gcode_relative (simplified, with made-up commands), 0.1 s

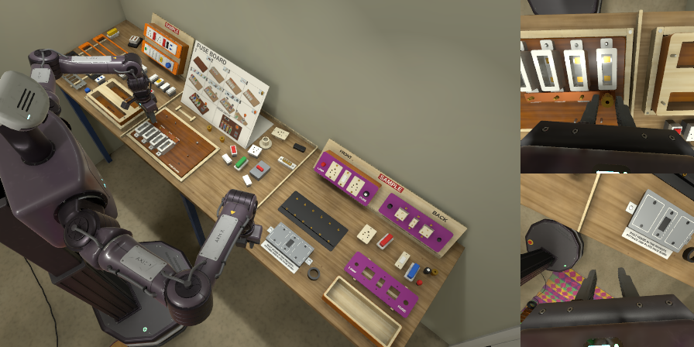R 423 -337 133, 0 0 -100, 71 -71 0, 37. L 411 408 60, 0 0 -100, -14 99 0, 28. Base. Camera 215 -730 1270, 30 44 -85, 83 -56 0

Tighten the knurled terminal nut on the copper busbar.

T2 G91 G1 X0.0 Y0.0 Z0.0 A0.0 B0.0 C6.7 S3.0
